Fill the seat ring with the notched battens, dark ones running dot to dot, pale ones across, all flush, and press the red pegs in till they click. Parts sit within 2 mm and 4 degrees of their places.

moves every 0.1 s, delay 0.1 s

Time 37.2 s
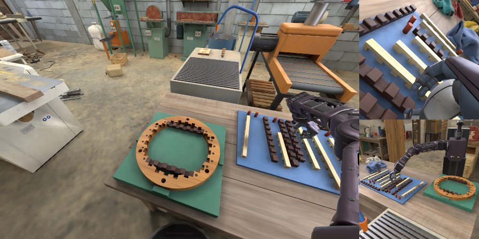C545 R638619340500600500595500467025t512521605i520558605m506559606r492534555l482533550e594556285

hold
hold
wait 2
R499499500
R499498500
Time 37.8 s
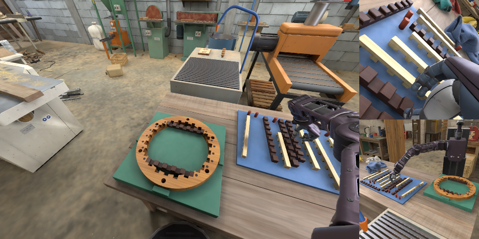C545 R638620339500600499594500467025t512521605i520558605m506559606r492534555l482533550e594557285

hold
hold
hold
R491501506502500503500
R483502512503501507500
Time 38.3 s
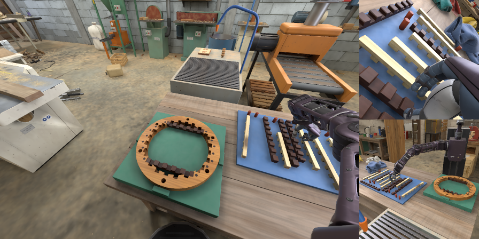C545 R638620340499600500594501467025t512521605i520558605m506559606r492534555l482533550e594557286

R479503515504501509500
R481503514503500508500
R488503509502500505500
R493504504501500503500
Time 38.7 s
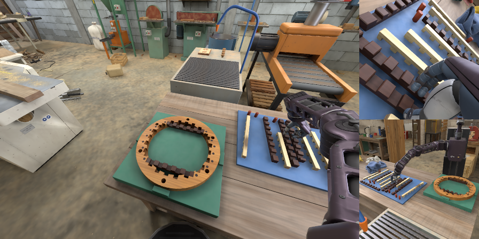C545 R631622346488599504593512466025t512521605i520558605m506559606r492534555l482533550e590559289

R497504501
R498504500
hold
R498501499m500499499
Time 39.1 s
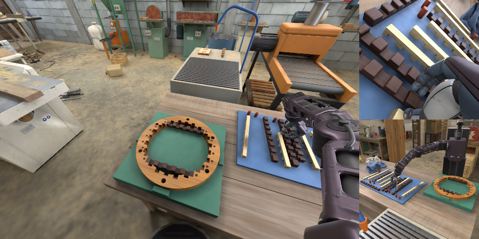C545 R630623347487599505593514466026t512521604i520559605m506559606r492534555l482533550e589560290

R497501499t500499500
R496501500m499499499
R495501500
R495500501
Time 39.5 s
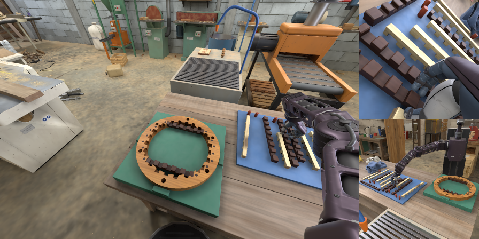C545 R629623347487599505593514466024t513522604i520559605m505559605r492534555l482533550e589560290

R496497500t500497500e499496500
R499494498e501493500
R508492492499500496500
R516493485498500493500t500500501
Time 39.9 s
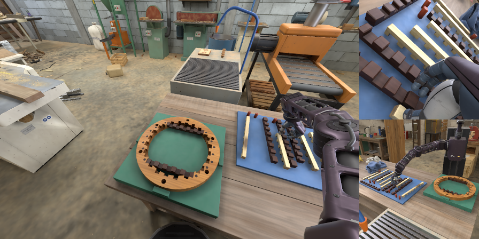C545 R630624346489599504593512466027t513519604i520559605m505558605r492534555l482533550e590559289

R521496480497500491500t500501500
R521499480497500491500t500501500
R514500487498500494500m501500501
R505500494499500497500
